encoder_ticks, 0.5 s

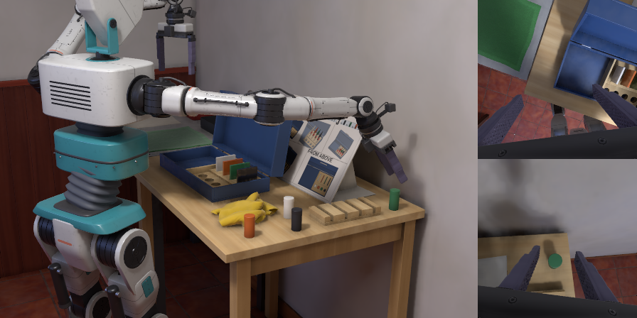R joints 85 75 -91 49 -98 55 -161, 511 -774 115, 39 -35 -85, -66 -75 0, 64. L joints 131 11 -113 63 -49 97 -133, 503 75 357, 0 0 -100, 0 -100 0, 128. Torso joints 395. Base. Camera -1256 -1378 744, 79 53 -31, 56 -83 0
3015,2899,1017,2606,937,2671,220,64,3533,2169,767,2762,1491,3157,533,128,395,0,0,2048

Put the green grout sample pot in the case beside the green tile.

2978,2893,1012,2598,957,2634,223,65,3533,2168,767,2762,1491,3157,532,128,395,0,0,2048
